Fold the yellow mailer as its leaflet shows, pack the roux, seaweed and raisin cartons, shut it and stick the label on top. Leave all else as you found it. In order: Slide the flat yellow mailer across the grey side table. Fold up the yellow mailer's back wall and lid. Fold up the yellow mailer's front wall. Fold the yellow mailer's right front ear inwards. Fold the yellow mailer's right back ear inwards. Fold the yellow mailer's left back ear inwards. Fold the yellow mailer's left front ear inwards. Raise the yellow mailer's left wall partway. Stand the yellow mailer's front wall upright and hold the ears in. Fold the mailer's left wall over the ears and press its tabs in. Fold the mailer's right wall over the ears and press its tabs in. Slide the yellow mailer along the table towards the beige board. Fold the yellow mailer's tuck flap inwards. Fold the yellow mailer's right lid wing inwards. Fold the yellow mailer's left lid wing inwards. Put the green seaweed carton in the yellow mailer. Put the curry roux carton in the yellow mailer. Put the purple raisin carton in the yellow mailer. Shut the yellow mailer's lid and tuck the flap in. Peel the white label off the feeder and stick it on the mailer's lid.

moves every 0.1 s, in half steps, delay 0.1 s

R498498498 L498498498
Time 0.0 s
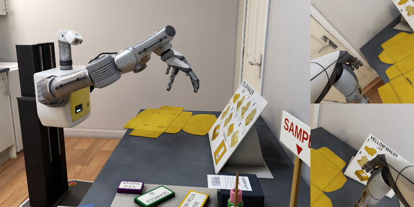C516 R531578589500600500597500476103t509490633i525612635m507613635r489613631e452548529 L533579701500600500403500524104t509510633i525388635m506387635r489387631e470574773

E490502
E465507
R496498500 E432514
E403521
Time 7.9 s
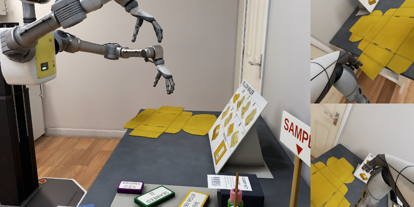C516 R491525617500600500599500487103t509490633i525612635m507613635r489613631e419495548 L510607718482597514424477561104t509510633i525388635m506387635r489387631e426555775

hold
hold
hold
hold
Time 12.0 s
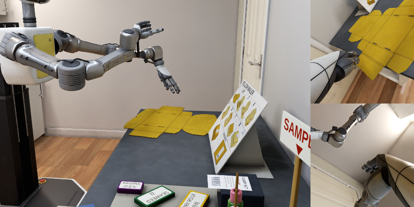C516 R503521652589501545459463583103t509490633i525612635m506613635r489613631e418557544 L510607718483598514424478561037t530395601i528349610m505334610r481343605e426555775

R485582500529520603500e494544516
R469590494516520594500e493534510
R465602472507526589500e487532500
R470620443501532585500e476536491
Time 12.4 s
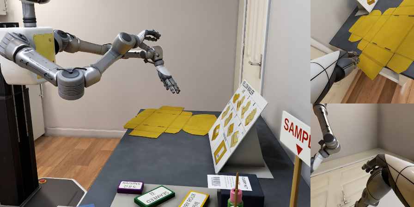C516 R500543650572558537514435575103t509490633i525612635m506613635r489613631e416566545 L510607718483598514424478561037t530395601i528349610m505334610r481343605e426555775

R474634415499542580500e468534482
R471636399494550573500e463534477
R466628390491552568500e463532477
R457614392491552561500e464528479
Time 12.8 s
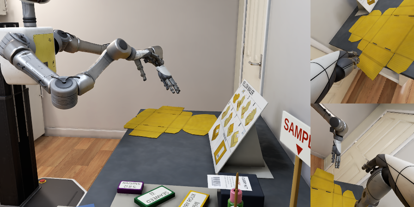C516 R492573631537591519569460561103t509490633i525612635m506613635r489613631e407574541 L510607718483598514424478561037t530395601i528349610m505334610r481343605e426555775

R450600400489550553500e467524480
R447586408488546547500e468522484
R447574417490542542500e472520486
R448560429490538535500e477514488
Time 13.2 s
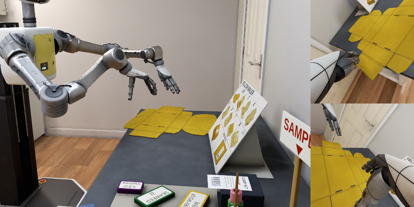C516 R480595609503600506595495532103t509490633i525612635m506613635r489613631e399580536 L510607718483598514424478561037t530395601i528349610m505334610r481343605e426555775

R452548438489532529500e481512491
R459534448488528523500e486508493
R466526458490522518500e489506496
R475518470493514514500e495504498
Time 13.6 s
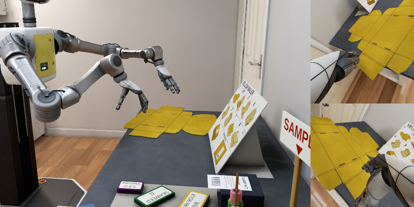C516 R470605597483599501598516508103t509490633i525612635m506613635r489613631e394583534 L510607718483598514424478561037t530395601i528349610m505334610r481343605e426555775

R485510481495508509500
R492504493497504503500
hold
hold
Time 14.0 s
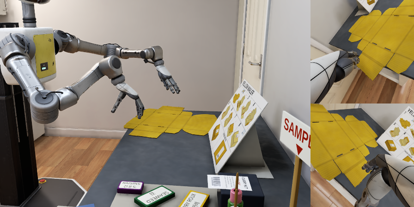C516 R467607594478598500598522502103t509490633i525612635m506613635r489613631e394583534 L510607718483598514424478561037t530395601i528349610m505334610r481343605e426555775

hold
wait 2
R497496499
hold
hold
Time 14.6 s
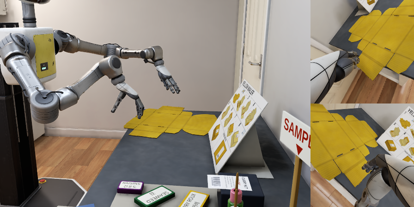C516 R467607594478598500598522502103t509490633i525612635m506613635r489613631e394583533 L510607718483598514424478561037t530395601i528349610m505334610r481343605e426555775

hold
Rt501505501i500504499m500501500
Rt504527505i501516493m500510499r500504499
Rt511565500i503531482m499525495r498513496
Rt517593480i504536474m499537487r495532484
Rt517586466i503526478m498539478r494532482
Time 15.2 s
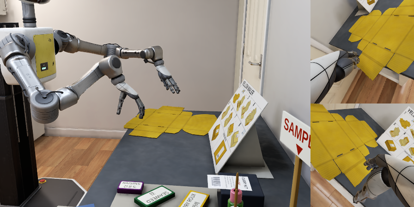C516 R467607594478598500598522502074t518549635i527641619m506638631r487628626e394583533 L510607718483598514424478561037t530395601i528349610m505334610r481343605e426555775

Ri501512488m499523485r494528479
Ri500506494m499511490
Rt502509491i500504495m500506494
hold
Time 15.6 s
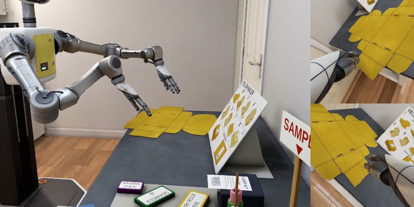C516 R467607594478598500598522502038t530602604i528652609m505662613r481656606e394583533 L510607718483598514424478561037t530395601i528349610m505334610r481343605e426555775

R518520492i501503496 L518518492
R548552480 L551550481
R565572475500502500500 L569570473
R565572475 L567572474
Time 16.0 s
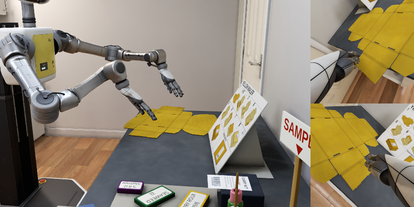C516 R475616590477597500597523502037t530605601i529651609m505665610r481656606e395584536 L519616715482597513424477561037t530395601i528349610m505334610r481343605e432559765

R546562479 L547560483
R525550488 L526548490
R510540493 L509540496
R502536499 L502536499
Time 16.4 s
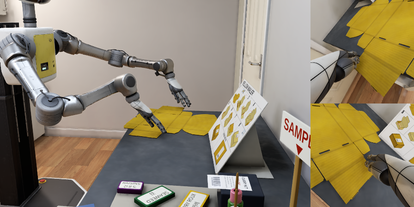C516 R483628587477597500597523502037t530605601i529651609m505665610r481656606e395587539 L527628712482597514424477561037t530395601i528349610m505334610r481343605e437564755

R497526499 L500526500
R497512499 L497512499
R497506499
hold
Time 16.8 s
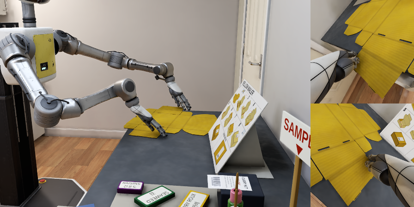C516 R483631588480598500598520502038t530605601i529652609m505667608r481656606e394589539 L527632712483598514424478561038t531395601i528348609m505334610r481343605e436566754

Ri500503496m500498503 Li501496495
Ri500504495m500497503
R493502499500498504500i500504496m500497504 L494498501i502496494
R470504501500492504500 L472498502500496500500i502496494
R446502502500486504500i500503495m500496505 L450498505500494500500i502496494
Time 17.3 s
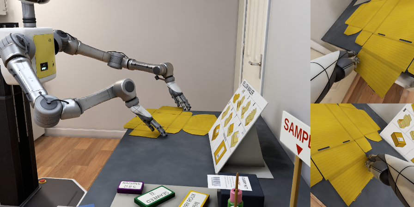C516 R482631588480598499598520503040t530605601i529654606m504668607r481656605e392589538 L526632712483598513424478561038t531395601i528347607m505334610r481343605e435567757

R435500503500482504500i500501498m501495506 L436496509500492500500i502497494e467502552
R435502501500482504500i500499500 L436496509500492500500i501497493e467502548
R435504501500482504500i500499501m501495506 L441500509500494500500i500499498
R441504501500484504500m502494507 L442502509501494502500
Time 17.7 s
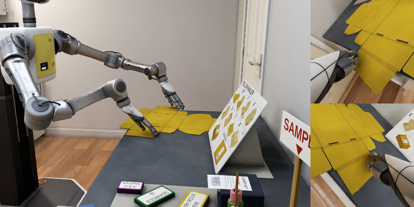C516 R469632588480598496597520515041t530605601i529655604m504668607r481656605e384590532 L513632714483598513420479556040t531395601i530344603m505334610r481343605e426568769

R463502501 L440498508501492502500i499501502
Rm502493508 L438500508499492503500
Rm502493508 L441502509499492503500
Rm502492508 L441500509501494502500i500501501
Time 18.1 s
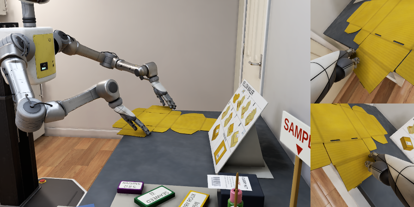C516 R464631588481598495596520520040t530605601i529655604m504668607r481656605e381590530 L500632716482598511417479552040t531395601i529344604m504334609r481343605e417569778

Rm502492509 L441500509501494502500
Rm502491509 L441500509501492502500m501501501
R496504500500498504500 L440500508501492502500i500501502
Rm502491509 L444500508501494502500
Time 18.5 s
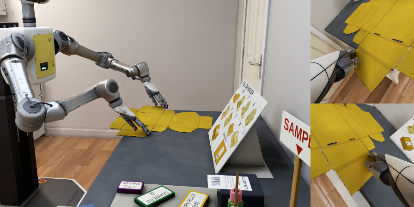C516 R464631588481598495596520520040t530605601i529655604m505667609r481656605e381590530 L488632718482598511414479547039t531395601i529345604m505334610r481343605e409569785

Rm502492509 L467500504
Rm502491509 Li500502502
Li500503503
Rm502492509
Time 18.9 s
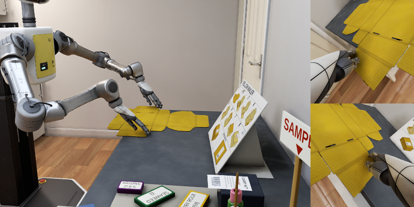C516 R464631588481598495596519521039t530605601i529655604m505665610r481656605e381590530 L482632719481598510413478545039t531395601i529345605m505335610r481343605e406569787

Rm502492509 L497498499i500501500
L497498499500500500500i500501501
R505490496501496506500m502492508 L498482490499500498500i500501500
R517466490502492504500 L496454476498502496500i500501501
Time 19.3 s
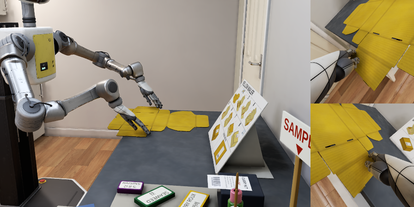C516 R464631588482598495596519521039t530605601i529655604m505665611r481656605e380590530 L482632719481598510413478545039t531395601i529346605m505335610r481343605e406569787

R529460482504484498500 L486448454495506494500i500499500
R538476476507478492500m499503497 L468466433492508488500i500499499
R540496473510474489500m498507493 L454488418492508486500
R541506468511470486500m498507493 L448498409491510484500i500499498
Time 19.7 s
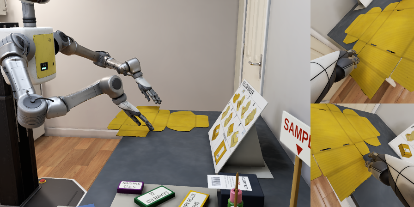C516 R471626585485599497593515534036t530605601i529655604m506660616r481656605e383584527 L478624707488599507414487549039t531395601i529346606m505335610r481343605e406571785

R542510468510468484500 L447506408491510484500i500497497
R542512468510468482500 L448510405491510484500i500497497e496560462
R542512468510470482500m500501499 L452516405490508487500e499564454
R542512468510470484500 L456520404491508489500i500498498e499568445
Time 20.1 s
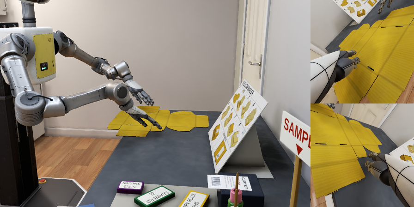C516 R481628578496600502582502556039t530605601i529655604m505665611r481656605e384581525 L467625687500600500417500556039t531395601i529345605m505335610r481343605e405584778

R542512468510470484500 L458526407491508489500e495568441
R542510468510470484500 L462528412493506490500
R542512472510470484500 L467532427494506492500i501500500
R542516476510470484500 L475536445495504494500i500501501
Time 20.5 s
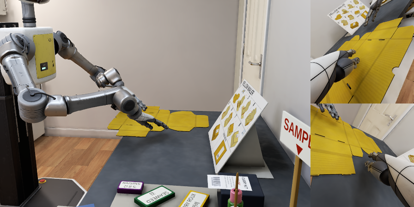C516 R491631571506599510567488573039t530605601i529655604m505666610r481656605e389579527 L460631666508600495420509559040t531395601i529343603m505335610r481343605e404598765

R539520484513470485500 L484540470496502495500
R536522492516470486500 L493538490
R534524498517472488500 L499534498497500493500i500501501
R535524499517474490500 L503526501497500484500
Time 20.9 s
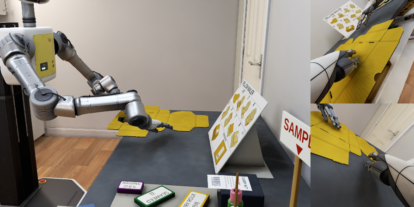C516 R500636569512596524547473584039t530605601i529655604m505666610r481656605e401579538 L457639661511599492421513560039t531395600i529344604m505335610r481343605e398604761

R526520504514478492500 L501524502497500475500
L503524501496500471500t499504504
R498502501500498500500 L504524500498500470500t499505507
L507520501499500470500
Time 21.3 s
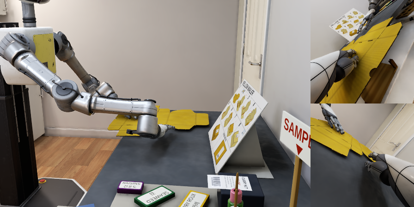C516 R505640570514593534535464586039t530605601i529655604m505666610r481656605e412575548 L459643660530595489426531559035t532391595i529345605m505335610r481343605e387611760

L504518500500500476500
L503514501500500487500t498506508
Lt498507509m499500500
Lt498509511
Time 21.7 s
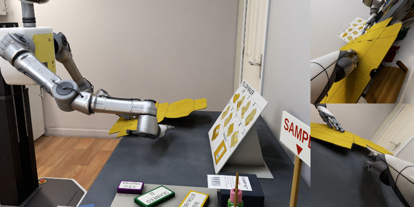C516 R505640569513593534535464586039t530605601i529655604m505666610r481656605e412575548 L460645660544589487431543559035t532391596i529345605m505334609r481343605e379615758

Lt498508510
Lm500501501
L502506504t498509510
L502510504t497510512
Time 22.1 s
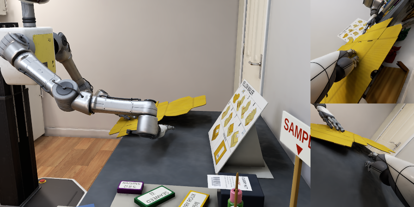C516 R505640569513593534535464587039t530605601i529655604m505666610r481656605e412575548 L460645660544589487431543559036t531392596i529345605m504334609r481343605e379615758

L503512503503500503500t497511513m500501502
Lt497510512
Lt497511513m501502503
Lt497513514m501502502
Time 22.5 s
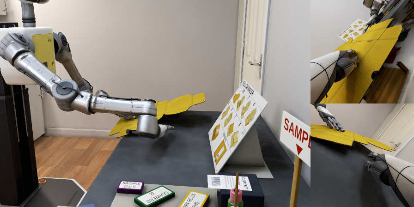C516 R505640569513593534535464587039t530605601i529655604m505666610r481656605e412575548 L461645660545588486432544559037t531392597i529345605m504333609r481343605e379615758

Lt496514515m501503503
hold
R501498517 Lt496515515
R506498548500498500500 Lt496516516
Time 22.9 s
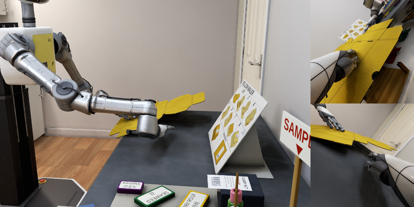C516 R505640570513593534535464586039t530605601i529655604m505666610r481656605e412576548 L461645659545588486432544559037t531393598i529345605m504334609r481343605e379615758

R509500568502498499500 Lt496514515m501503503
R511500572502498499500 Lt496514516
R511500572e508508523 Lt496515516m501503504
R511498572501498497500e510504522 Lt496514515
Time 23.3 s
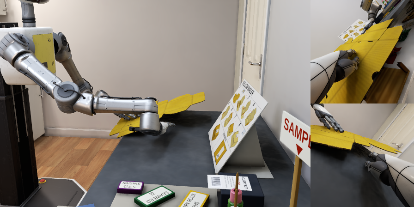C516 R507640582513593534534463587039t530605601i529655604m505666610r481656605e413579552 L461645659545588486432544559038t531394599i529345605m504334609r481343605e379615758

R508500571e512508525 Lt496515515
R509500573502498499500e515508533 Lt496516516m502503504
R508500556e514506526 Lt496517516m502503503
R503500527500498500500 Lm502502502
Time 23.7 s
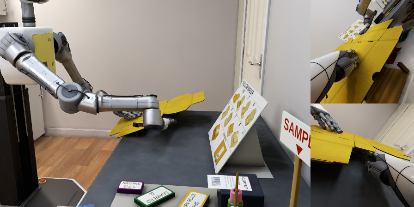C516 R509640597513593535532462587039t530605601i529655604m505666610r481656605e414580556 L461645659545588486432544559037t531393599i529345605m504334610r481343605e379615758

R500498504 Lt496518517m502501502
Lm502503504
Lt496517516
hold
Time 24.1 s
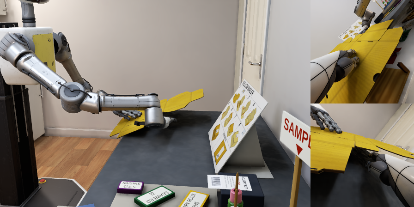C516 R510640601513593535532463587039t530605601i529655604m505666610r481656605e415580558 L461645659545588485432545559039t531394600i529345605m505333609r481343605e379615758

R498498501 L499506507507498516500m501505505
L494498507509498529500t496517516e567466516
R498496501500498500500 L494494507510500537500t496517516m501505504e582458516
Ri500500501 L494494507511500539500t496517515e578460508
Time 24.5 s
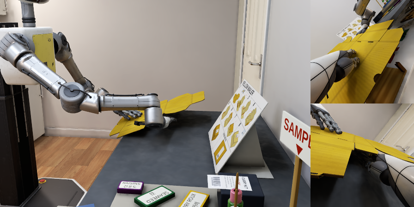C516 R510640600513593535531462587039t530605601i529655604m505666610r481656605e415580558 L459643659535593487428536559041t530397603i529345605m505333609r481343605e387610761

R495492502502498499500 L494494507515498537500t496515514r500499499e575462501
R493490503502498499500 L494496507517498536500r500499499
R489488505502496499500m500500499 L494500507517498538500t497512511m500508509
R487486506502496499500i501499501m500501499 L496504506519498537500t497511510r500501501
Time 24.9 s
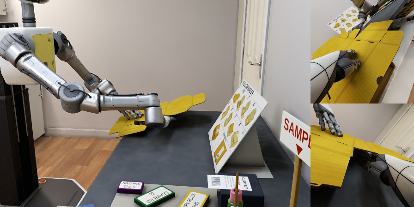C516 R509639601512592536530462587039t530605601i528655605m504666610r481656605e415580557 L458640660517598491423519561046t529401607i529345605m506332606r481341603e397605761

R489488505i501499501m500500499 L498512505518500529500
Ri502499500 L498518505t498507506m499510512r500502501
Rm501500500 Lm499511513
R499496503501498497500i503502497m501501499 Lt499504503r500504504
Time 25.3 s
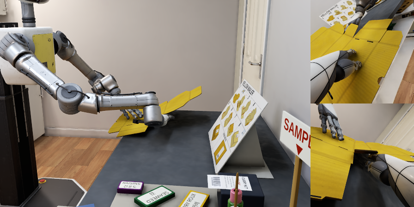C516 R507638602511592537529461587037t530605601i527652608m504665611r481656605e413581555 L457637661507600496421508561051t528405611i529345605m506330604r481341601e403602760

Ri503504495m501500500 Lt500502502m499512514r499503503
Ri503506493 Lt500499500m499513515
Ri504506493 Lt500498498m499513516r499503503
Lt501498498m499514516r500504504
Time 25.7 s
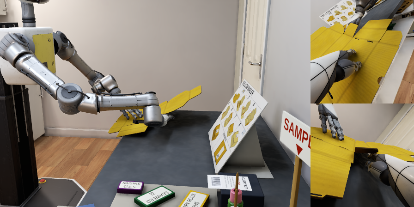C516 R507638602512592537529461587038t530605601i528653607m505665610r481656605e413581556 L457638661507600496422508561051t528405611i529345605m505330604r481341601e403602761

Ri503505494 Lt501497497m499515517r500504505
L501520502t501495495m499516517r500504505
Lt502494494m498517518r500504506
R497492503i502504495 L499520503511498519500t502494494r500503505
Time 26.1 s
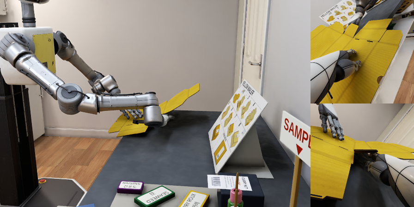C516 R507638601512592537529461588039t530605601i529655605m505665610r481656605e413581555 L457638661507600496422508561046t529401606i529345605m505330605r480343603e403602760

R482478504498498501500 Lm499517518r500504506
R463464506494498501500i502504495 Lm499518518r501506507
R454456505487494501500i502504494 Lm499519518
R455454507480490505500i503504494 Lm499519518r501506506
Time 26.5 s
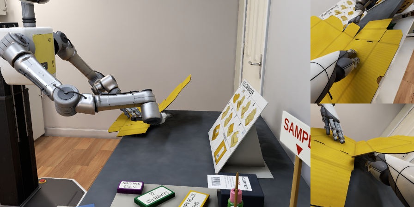C516 R502634602511594533529465589039t530605601i528656604m505665610r481656605e407581547 L457638660507600496421508561041t530396602i529345605m505332607r480343605e404602760

R459456507473488508500i503503496 Lm499518517r501504504
R460456509470486507500 Lm499518517r501504504
R459460512468482506500i503502497
R458470508466482507500i503500499 Lm499517516r501501501
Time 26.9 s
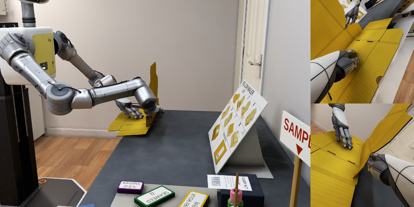C516 R494625602504599514522485596041t530604602i529658601m505665610r481656605e408574541 L457638660505600497421506561039t531395601i529345605m505335610r481346608e404602760

R458486508470484507500i503499500
R458500508476484504500i503499500 Lt500501501r501500500
R464510508479484503500t500502498i503498503 Lr501500499
R470516507484486503500i503496505 Lr501499499
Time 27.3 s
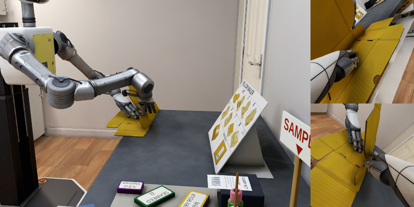C516 R486622603500600496513504599042t530603603i528659599m505665610r481656605e409570540 L457637660506600496421507561038t531394600i529345605m505334609r481346608e404601760

Ri502496505 Lm497516515r500498498
R494504501i503497504 Lr499498498
Ri504496505 Lm497516514
Ri505496505
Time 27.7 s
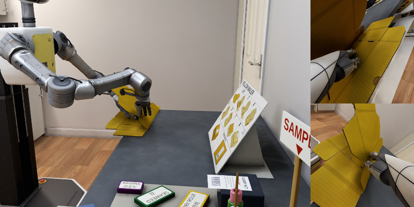C516 R483623603499599490508510599040t531605601i527658601m505665610r481656605e409570540 L456638660505600497421506561039t530396601i529345605m505335611r481344606e404602760

Ri506497504 Lm497515514
R497504499496496500500i506497504
Ri506496505
Ri506495506 Lm497515514
Ri507495506
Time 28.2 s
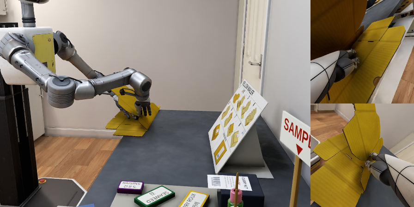C516 R483623603499599489508511599040t531605601i527658601m505665610r481656605e409570540 L456638660505600497421506561039t530396601i529345605m505335611r481344605e404601760

Ri507494507
Ri507493507 Lm497514514
Lm497514513
R497506499
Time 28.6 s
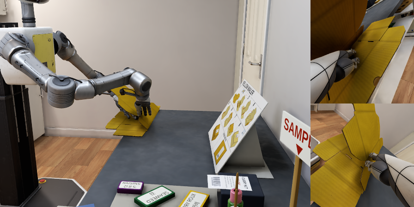C516 R483623603499599490508510599039t531605601i528657603m505665610r481656605e409570540 L456638660505600497421506561039t530396601i529345605m505335611r481344605e404601760

Ri507493507 Lm496514513
hold
hold
R521500493510506498500i507493508
R543496489524514496500i507492508 Lt500499500
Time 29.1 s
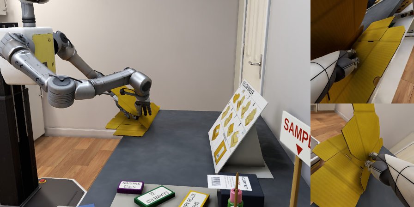C516 R483623604499600491509509599039t531605601i530655604m505665610r481656605e409570540 L456638661505600497421506562039t530396601i529345605m505335611r481344605e404601760

R551504488531516495500
R548514489532516494500i503497503
R546526490532516492500i502499500 Lm497513512
R544532486527516492500i501500500
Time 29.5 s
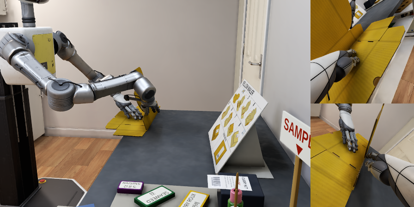C516 R494624602503599514521485597035t531605601i536649611m505665610r481656605e408576543 L456638660505600497421506562039t530395601i529345605m505335611r481344605e404601760

R539524469521516493500i495504496
R527510448513514494500i493506495e494502496 Lt500501502
R506492422505512498500i494505495e485488472
R488478406500510500500e472482453 Lt500500501
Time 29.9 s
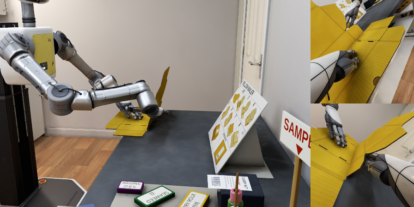C516 R501628594509596527531471591038t531605601i531653607m505665610r481656605e406577541 L456638660505600497421506562039t530395601i529345605m505335610r481344605e404601760

R467472407494506501500
R451472417492506501500 L500514504
R433478445493508503500 L500500504507498510500t500500499
R415490473495510504500 L502482504506500508500t500501500
